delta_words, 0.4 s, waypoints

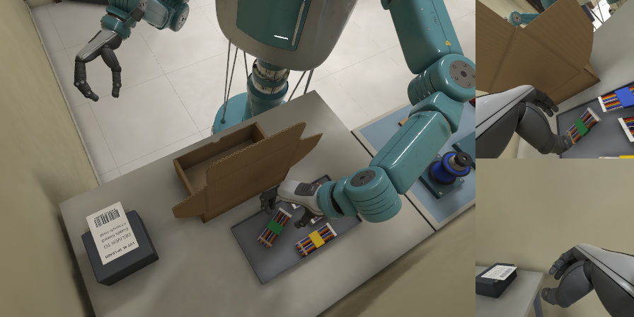R -267 565 452, 20 67 -71, -92 -12 -38, 28, tips 15 25 124, 21 68 125, 4 69 125. L 145 638 198, -10 97 -23, 84 -4 -55, 51, tips 15 -14 124, 21 -80 125, 4 -80 125. Base. Camera 742, 6 88 46, 100 -7 0

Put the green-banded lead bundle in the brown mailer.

R right 0 open 1t500500500i500499500m500500500 L left 3 down 10 away 2 tipaway 3 cw 3 tipleft 1 open 1t499500500i500500500m500500500
